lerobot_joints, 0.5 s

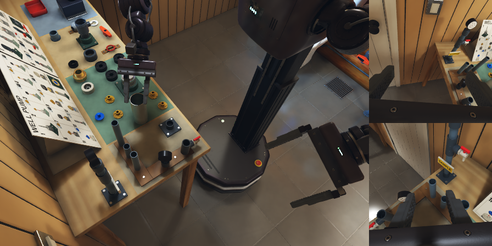R joints 51 44 -51 105 -54 -17 -109, 569 -38 278, 46 61 -65, 81 -58 3, 46. L joints 37 140 -49 130 -2 23 -61, 447 398 452, 77 -30 -57, -26 -95 15, 110. Torso joints 880. Base. Camera 733 433 939, -32 -41 -85, -84 55 5
{"right_j1.pos": 51.2, "right_j2.pos": 43.6, "right_j3.pos": -50.9, "right_j4.pos": 105.4, "right_j5.pos": -54.5, "right_j6.pos": -17.1, "right_j7.pos": -108.6, "right_grip.pos": 42, "left_j1.pos": 37.2, "left_j2.pos": 139.7, "left_j3.pos": -49.1, "left_j4.pos": 129.9, "left_j5.pos": -2.0, "left_j6.pos": 22.9, "left_j7.pos": -60.6, "left_grip.pos": 100, "t1.pos": 879.5, "forward.pos": 0.0, "left.pos": 0.0, "turn_left.pos": 0.0}

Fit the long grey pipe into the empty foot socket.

{"right_j1.pos": 52.1, "right_j2.pos": 37.6, "right_j3.pos": -55.4, "right_j4.pos": 87.6, "right_j5.pos": -50.9, "right_j6.pos": -21.1, "right_j7.pos": -111.5, "right_grip.pos": 42, "left_j1.pos": 37.4, "left_j2.pos": 139.8, "left_j3.pos": -49.3, "left_j4.pos": 130.0, "left_j5.pos": -2.0, "left_j6.pos": 22.9, "left_j7.pos": -60.6, "left_grip.pos": 100, "t1.pos": 879.5, "forward.pos": 0.0, "left.pos": 0.0, "turn_left.pos": 0.0}
